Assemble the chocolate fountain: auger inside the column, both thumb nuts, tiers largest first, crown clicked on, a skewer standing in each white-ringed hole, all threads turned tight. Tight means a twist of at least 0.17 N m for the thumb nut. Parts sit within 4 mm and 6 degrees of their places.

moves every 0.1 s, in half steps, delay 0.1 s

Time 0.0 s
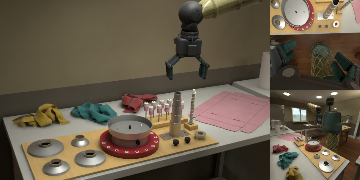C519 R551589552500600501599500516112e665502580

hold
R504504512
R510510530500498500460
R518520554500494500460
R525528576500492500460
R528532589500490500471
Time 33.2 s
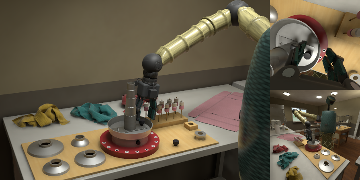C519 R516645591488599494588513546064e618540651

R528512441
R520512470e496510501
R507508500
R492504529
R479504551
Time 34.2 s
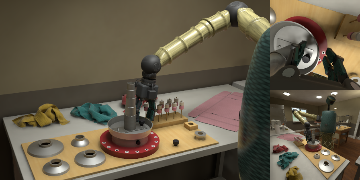C519 R514646597488599494588513546064e619541651

R522490443
R527502434
R528512441
R520512470
R508508501
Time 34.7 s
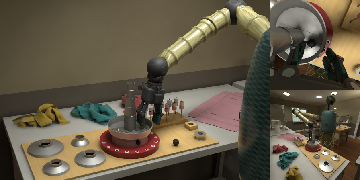C519 R520647584488599495588513546064e616539650

R492504529
R479504551e512514506
R471502565e513518507
R473502563e508510504
R480494540
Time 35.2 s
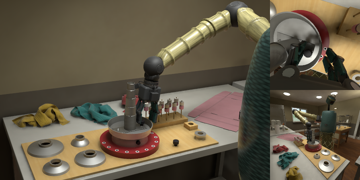C519 R514647595488599494588514546065e619542651

R493488510
R509486473
R522490443
R529500433
R528510441
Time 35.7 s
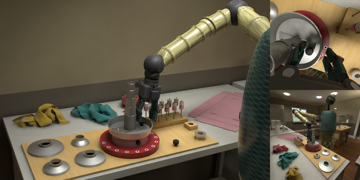C519 R518645587488599494588513546064e617540650

R520512470
R508510501
R490504530
R479502551
R473502563
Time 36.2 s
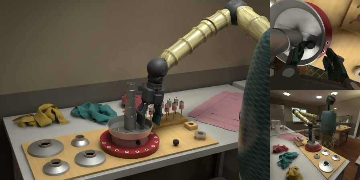C519 R518647589488599494588514546065e618540651

R472502562e510516507
R480494540e505508504
R491488517
R496488501
hold
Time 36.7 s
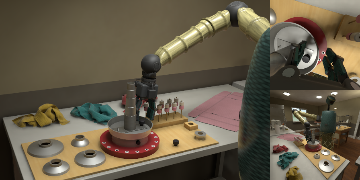C519 R513646597488599494588513546064e619541651

R499500498
hold
hold
hold
R513496470
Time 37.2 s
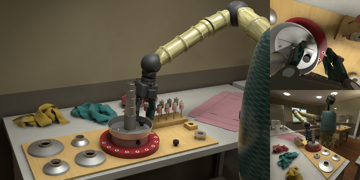C519 R513646597488599494588513546064e619541651

R525494443
R530500434
R529510443
R520512470
R507510500
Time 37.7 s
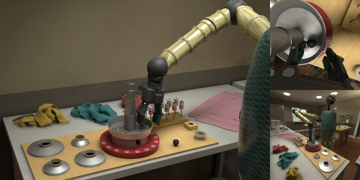C519 R520647584488599495588513546064e617540650

R490504530497500500500
R479504551
R473502563
R473500563
R482494542
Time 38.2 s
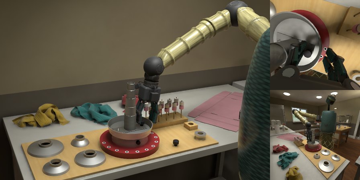C519 R514648595488599493588514546065e618541651

R494488512
R508486474e499496498
R522490443e492496496
R529502433
R528510441
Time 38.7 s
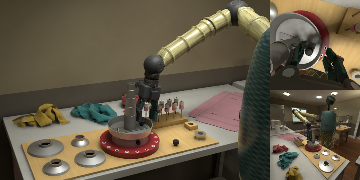C519 R518646588488599494588514546064e618540651

R521512469
R508508501
R490504530
R477504553
R473504563
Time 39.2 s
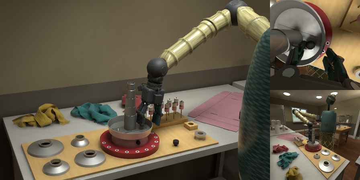C519 R518648589488599493588514546064e618541651

R473502563
R480494540
R493488510
R508486474
R523490445
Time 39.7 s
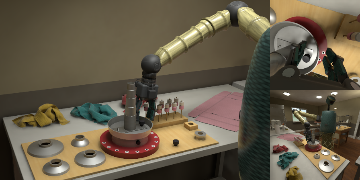C519 R515646595488599493588514545064e619541651

R529500433e489494496
R528510441e489502498
R520512470
R508510501
R490504530
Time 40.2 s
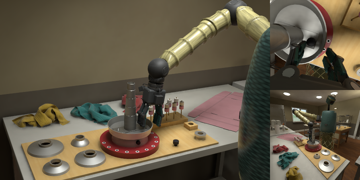C519 R520648584488599494588514546065e617540651

R477504553
R473504563
R473502563
R478494544
R489488516
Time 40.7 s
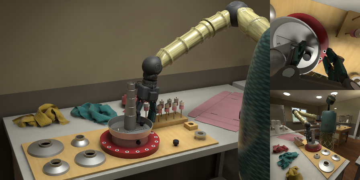C519 R514648597488599493588514546064e618542651

R509486476
R525490443
R529500433e489496496
R527510439e488502497
R520512470e494504499
